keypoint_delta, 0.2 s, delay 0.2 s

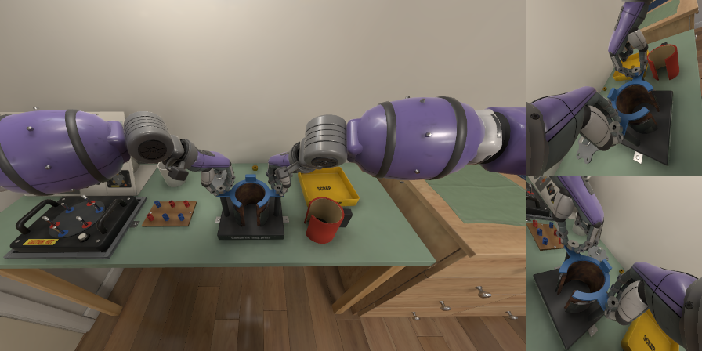R 44 351 339, 1 100 -1, -46 1 89, 16, tips 17 31 124, 24 63 125, 6 61 124, -10 41 58. L -117 351 337, -1 100 0, -70 -1 -72, 17, tips 16 -31 124, 24 -62 125, 6 -63 126, -10 -41 59. Base. Head 0 42. Camera 1304, 0 67 74, 100 0 0

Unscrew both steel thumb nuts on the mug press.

R501500500501500525497500479t498519494i499492498m500493497r499501498 L499501500524499505478499496t500491498i499505499m499508497r500498497 B500500500
